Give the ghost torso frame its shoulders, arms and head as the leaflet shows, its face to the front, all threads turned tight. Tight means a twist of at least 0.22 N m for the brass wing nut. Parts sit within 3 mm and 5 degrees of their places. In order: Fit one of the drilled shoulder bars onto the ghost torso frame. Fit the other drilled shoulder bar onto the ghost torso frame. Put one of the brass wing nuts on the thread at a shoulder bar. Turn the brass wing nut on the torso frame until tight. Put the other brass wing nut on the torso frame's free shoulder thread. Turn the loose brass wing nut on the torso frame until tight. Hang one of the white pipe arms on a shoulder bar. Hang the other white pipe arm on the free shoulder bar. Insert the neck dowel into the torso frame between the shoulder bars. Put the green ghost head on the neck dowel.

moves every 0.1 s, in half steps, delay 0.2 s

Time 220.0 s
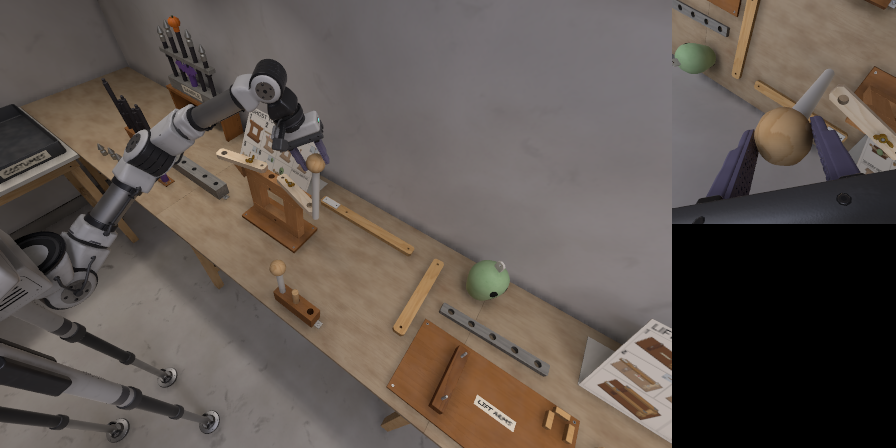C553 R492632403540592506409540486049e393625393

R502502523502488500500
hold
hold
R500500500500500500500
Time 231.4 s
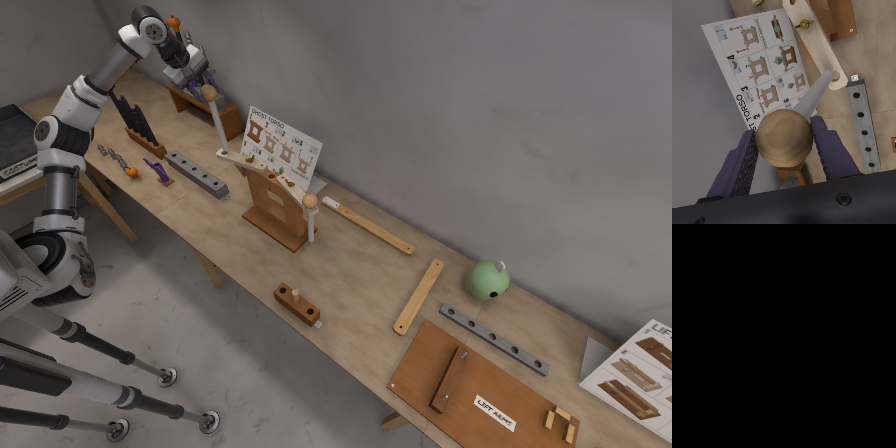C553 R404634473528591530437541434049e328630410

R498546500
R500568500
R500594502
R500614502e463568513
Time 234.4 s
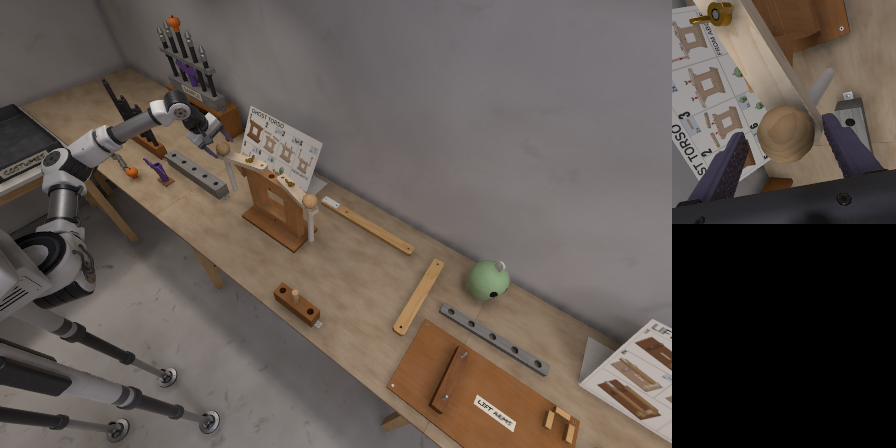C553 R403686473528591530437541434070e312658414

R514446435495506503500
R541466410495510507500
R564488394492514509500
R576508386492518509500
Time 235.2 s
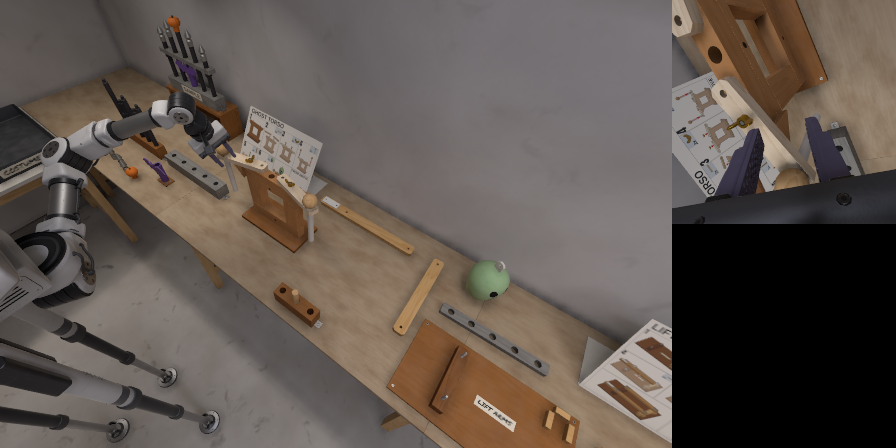C553 R421678438524595519424530442040e322650416

R570550395492518509500
R570554395492518509500
R570554395492516509500
R570552395494516509500
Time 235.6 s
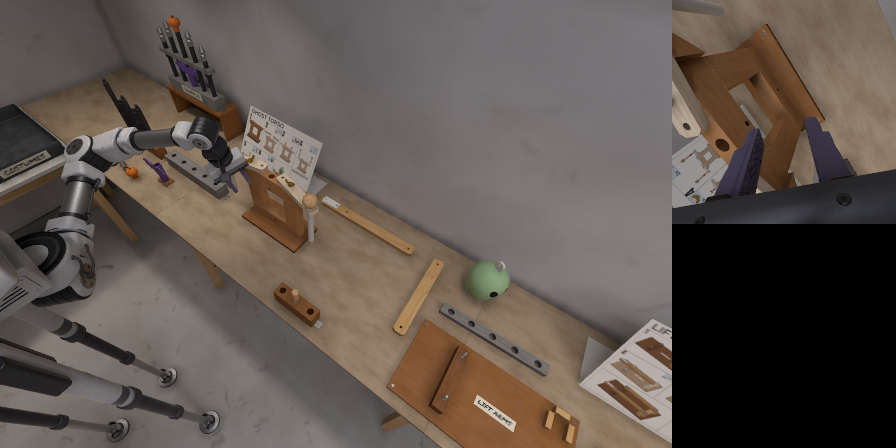C553 R435688416519597512416522451040e337651419

R568552395494518509500
R568552395494518509500
R568552397494516509500
R570552397496516509500
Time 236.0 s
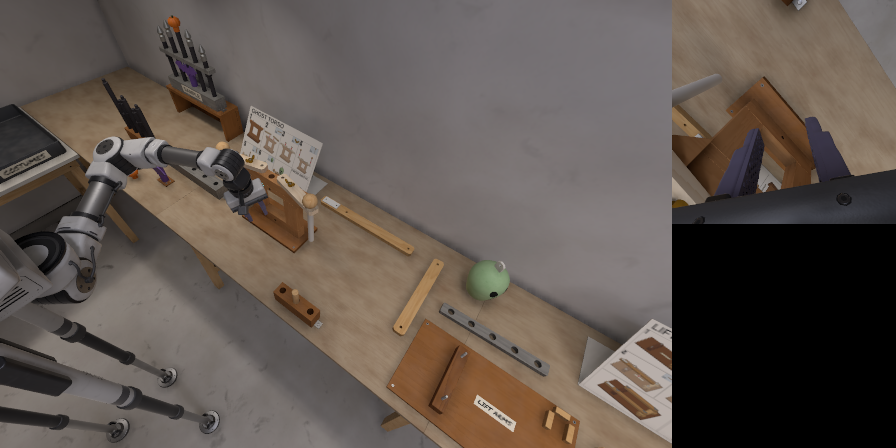C553 R449699394513599506409514461040e357652418

R570552397496516509500
R568552395496518509500e614528464
R566552396496516509500
R562548406496516509500
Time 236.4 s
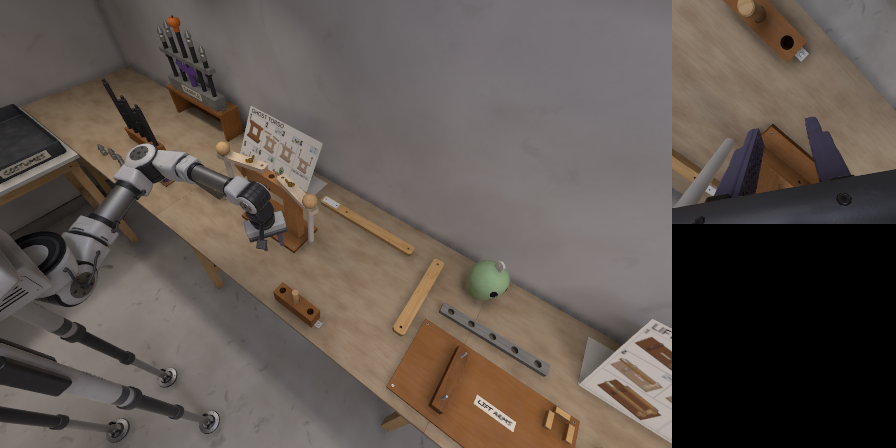C553 R464709373506600502405507471040e380656413

R553540420499512508500
R537528444499510506500
R523518466
R511508486
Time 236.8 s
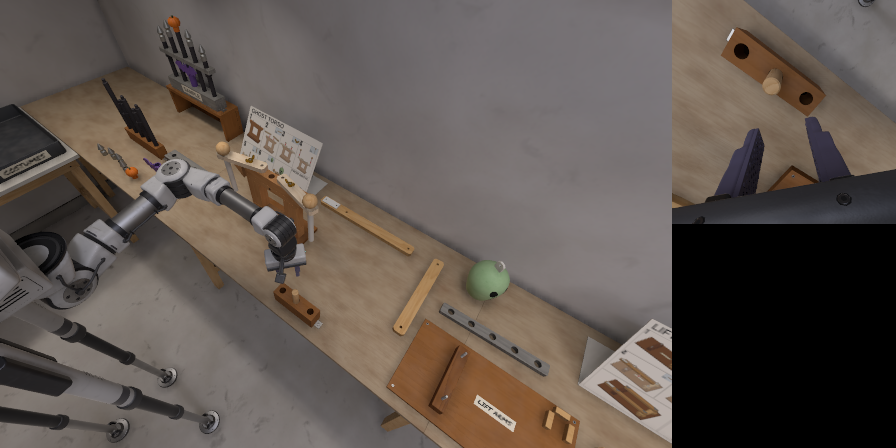C553 R474718356500600500402500480040e398660403

R503502494
hold
hold
R500520500500502500500
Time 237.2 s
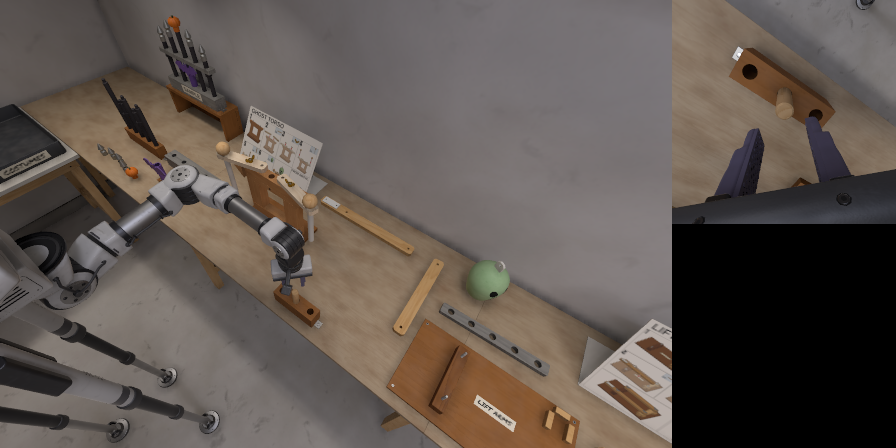C553 R476719354500600500402500481040e399661402

R500544498
R500572498
R500586498
R500592498
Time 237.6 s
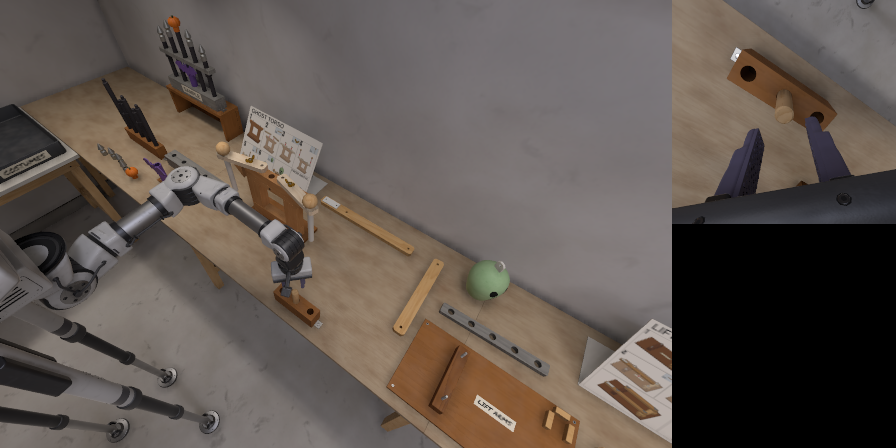C553 R476727354500600500402500482040e400665402

R500588498
R500570500
R500546500
R500520500
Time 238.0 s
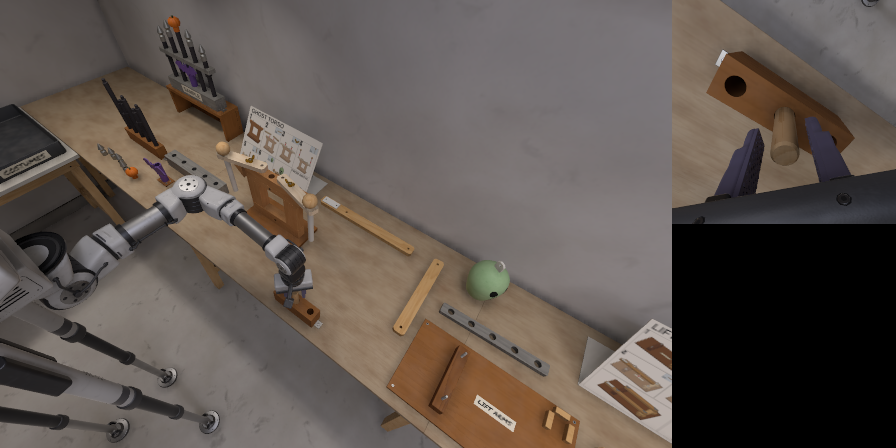C553 R476744354500600500402500482040e401673402

hold
R500500500
R500500500498500500460
hold
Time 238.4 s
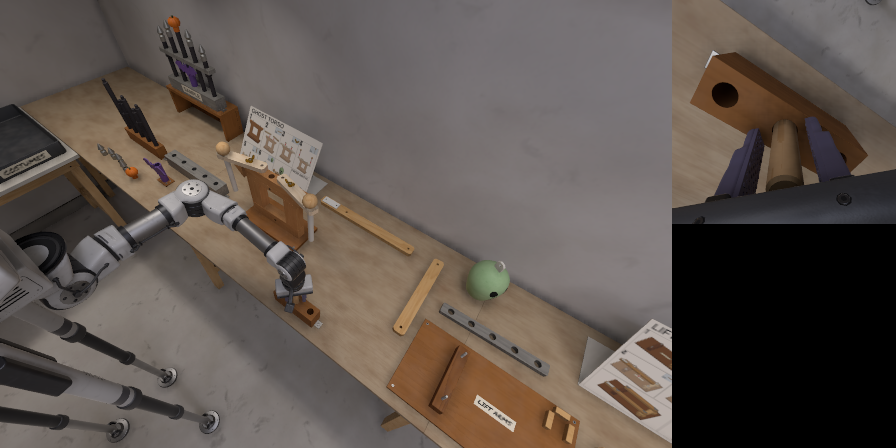C553 R476747354500600500402500482040e401674402

hold
hold
hold
hold
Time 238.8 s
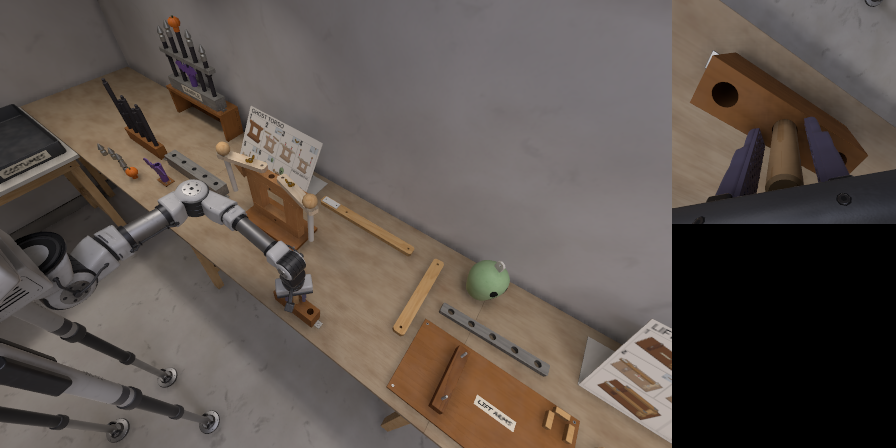C553 R476747354500600499402500482021e400675402

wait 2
R500482500
R500460500
R500430500
R499412504
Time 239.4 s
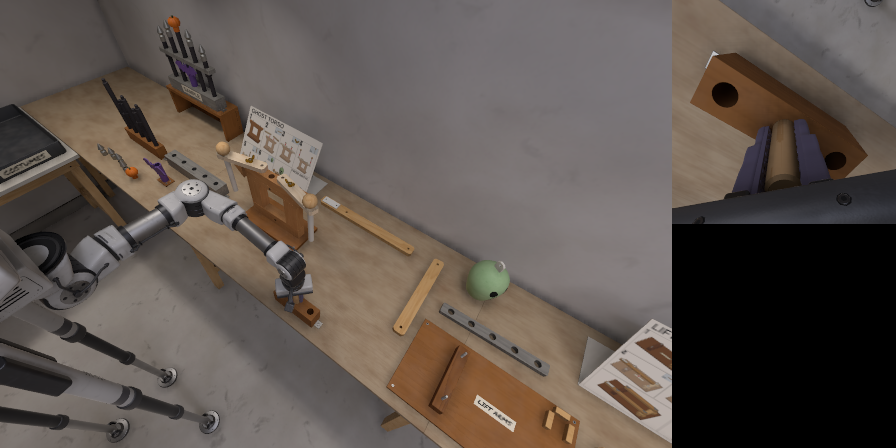C553 R476745354500600499402500482021e400673402

R495402517500492500500
R487404536500484502500e475458516
R476410563500472502500
R468420586502464500500
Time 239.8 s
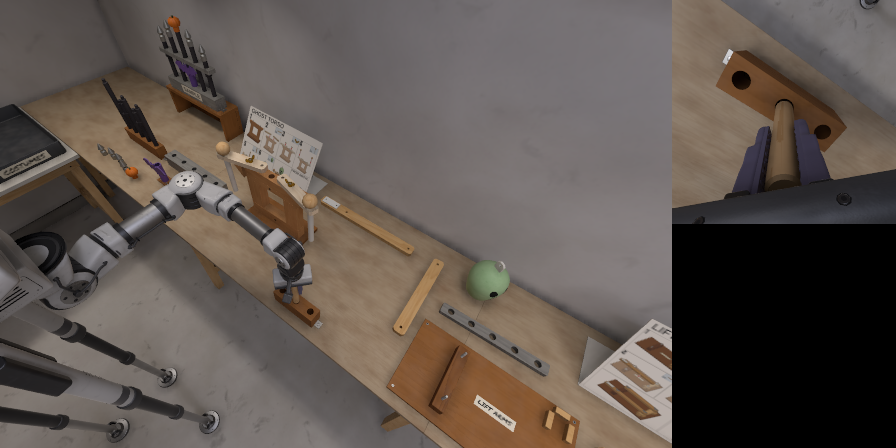C553 R475725357500600499403500476021e397663404

R466424597502460500500
R466424597500458500500
R466424597500458502500
R465424599500458500500
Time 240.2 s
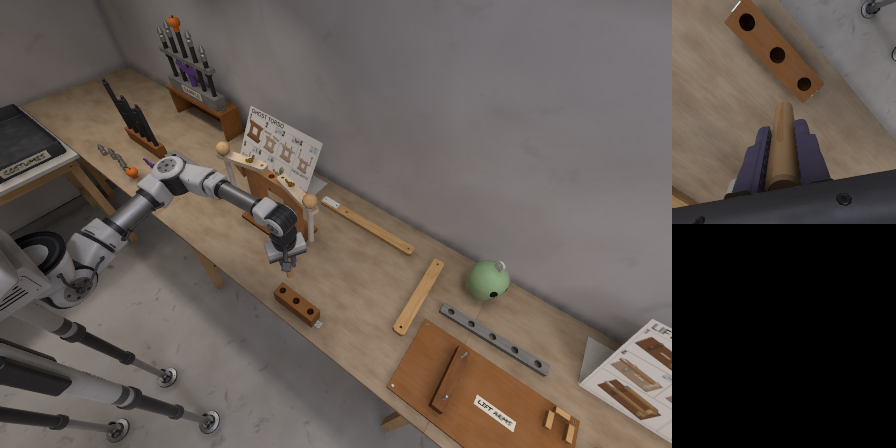C553 R469710373500600500411500455021e385655410

R463424599500458500500
R464424597500458500500
R466422597502458502500
R465426599502458502500
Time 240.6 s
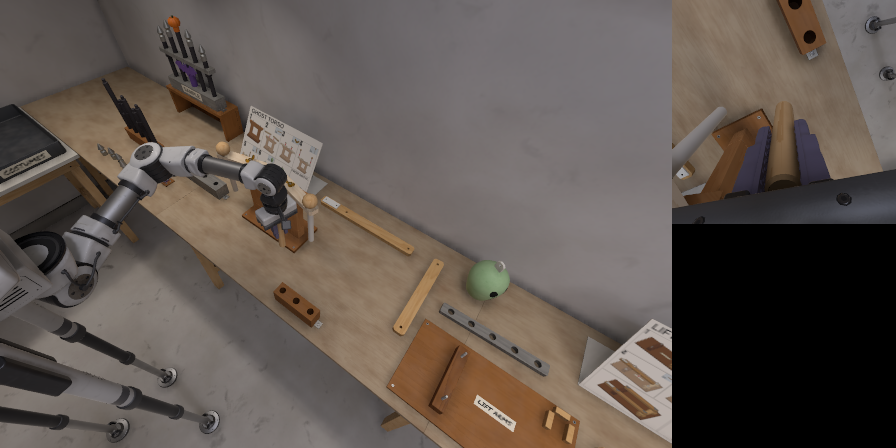C553 R461693396500600499431500428021e373648414

R463432601500456500500
R462440607500456500500
R461452613502456500500
R461464613502458500500
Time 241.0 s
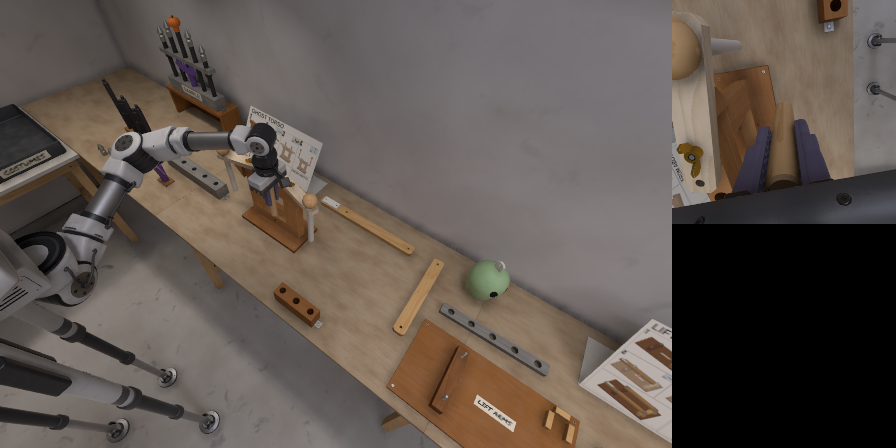C553 R453678417500600499457499410021e366641414

R462478605500462500500
R467488589500468500500
R476496563502478500500
R486500540502486500500
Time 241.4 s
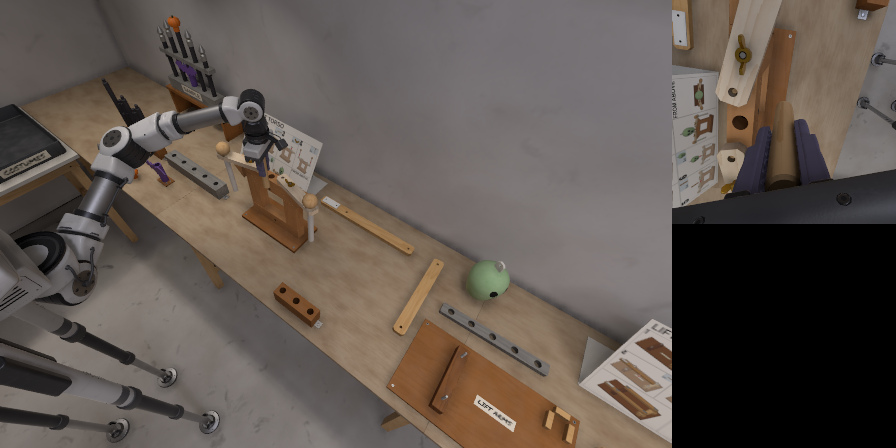C553 R447673436500600499480499402021e363638413

R494500519
hold
hold
hold
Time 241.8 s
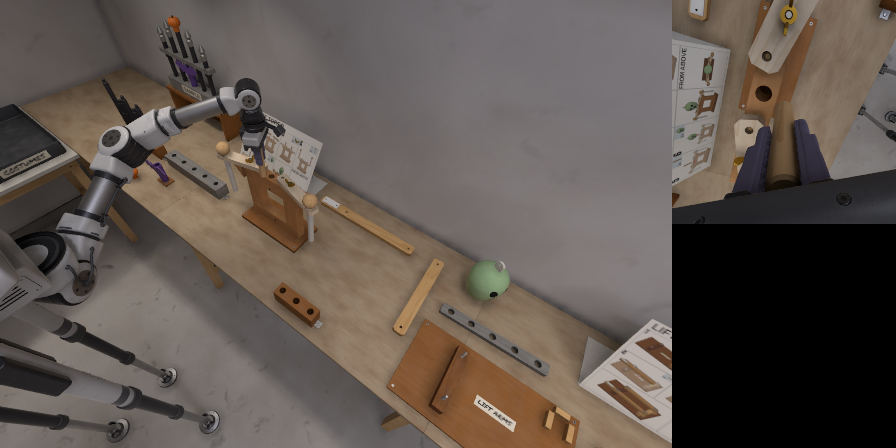C553 R444673444500600500489500401021e363638413

R510506510
R523512520
R528522526
R526526523
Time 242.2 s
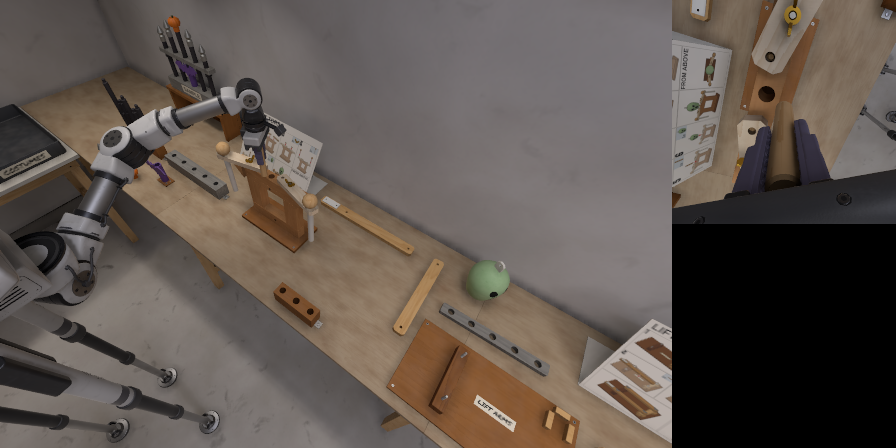C553 R447674446500600500488500401021e365639413

R516532515
R505536505
R500540502500498500500
R500542500
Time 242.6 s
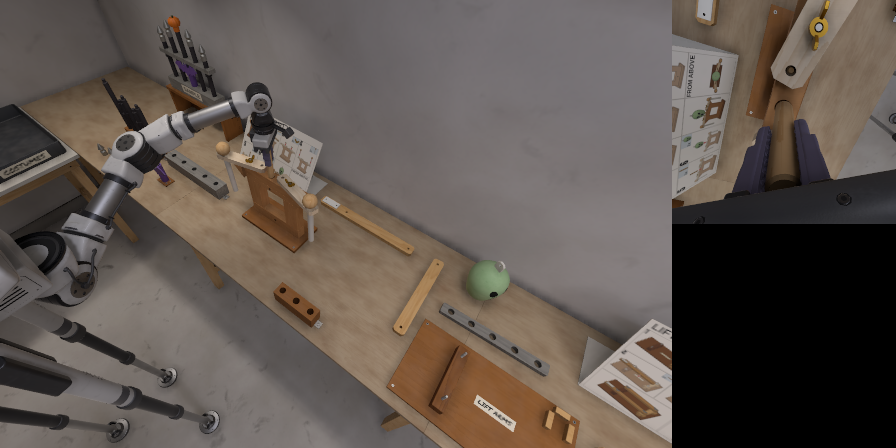C553 R449680449500600500488500401021e369642413

R500552502
R500556502
R500552500
R500544500
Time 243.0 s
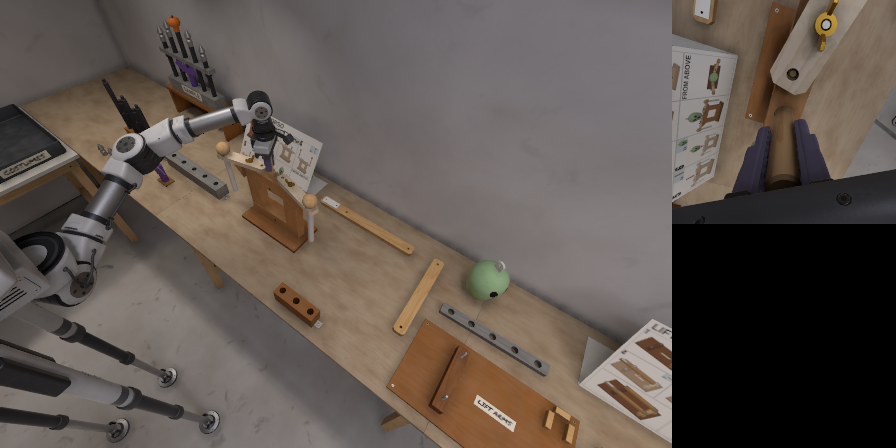C553 R449686449500600500489500401021e368645415

R500532500
R500528500
hold
hold
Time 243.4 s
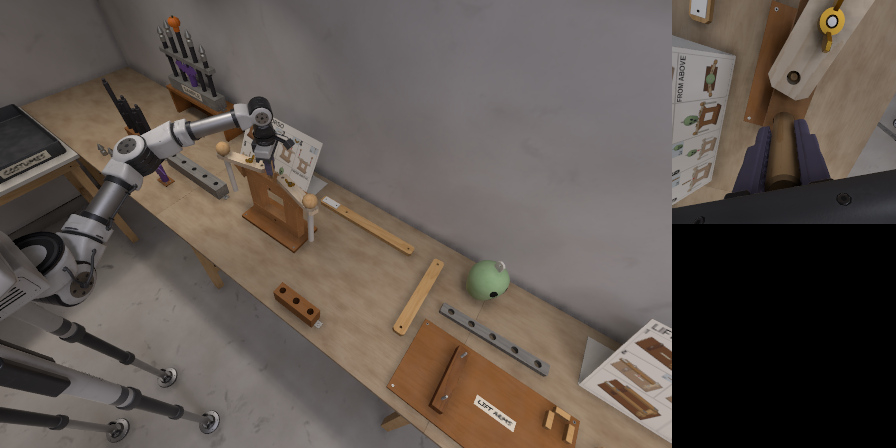C553 R449688449500600501489501401021e367647415

R500536500
R500544500
R500556500
R500564502
R500564502
R500560502
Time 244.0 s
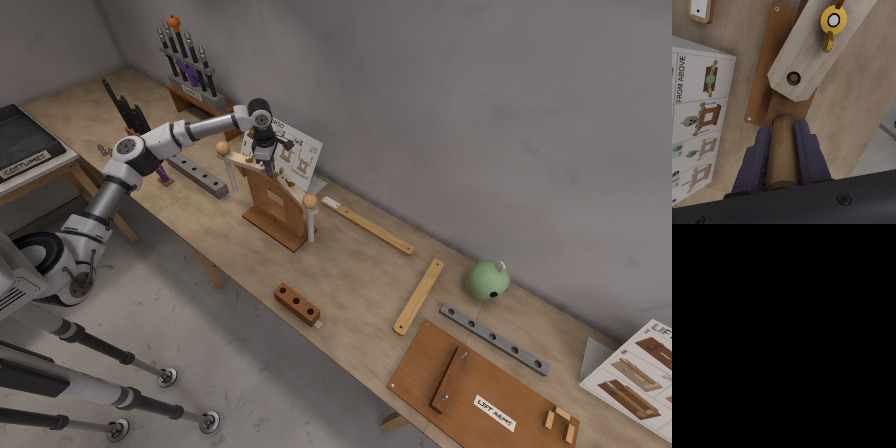C553 R449691449501600501489501401022e367648416

R500554500
hold
hold
R500522500
R500506500497500504511
